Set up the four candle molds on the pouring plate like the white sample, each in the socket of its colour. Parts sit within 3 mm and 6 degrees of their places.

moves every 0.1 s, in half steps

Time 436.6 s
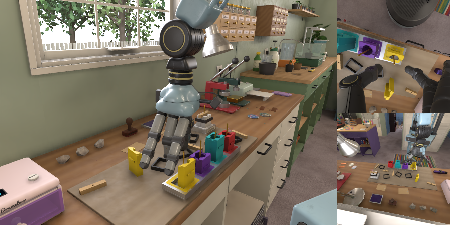C519 R499575393500600498465498406060t500457675i530624657m500540678r470624658e563413357

R420502544500420500500
R422502546500420500500
R423502544500420500500r500502498e471552569
R419502543500418500500
R420502542502418501500
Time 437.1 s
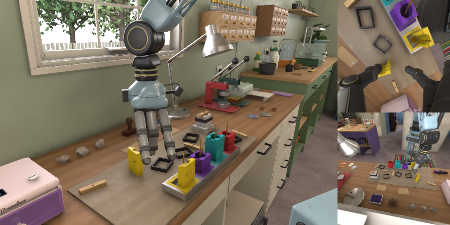C519 R481575404502600497528496404060t500457675i530625657m500541678r470623659e557425372

R433506536502430501500r500503497
R454514525502452501500
R475520513502474501500
R491518504501490503500
R498512499
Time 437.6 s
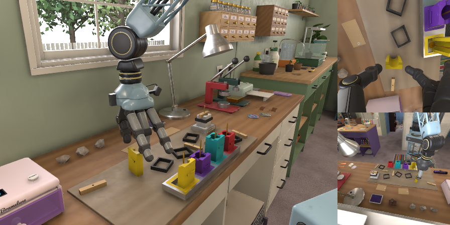C519 R470578410503600498562497422060t500457675i530625657m500541678r470623659e553433381

R503506499
hold
hold
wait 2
R500508496
R500518496
